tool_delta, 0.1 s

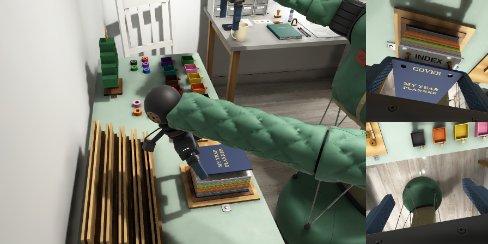R 160 370 1025, 0 100 0, -24 0 97, 110. L 46 585 577, 42 91 7, -16 0 99, 104. Camera 684, 1 62 78, 100 -1 0

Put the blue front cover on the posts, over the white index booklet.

R500500500 L501500501500500500496
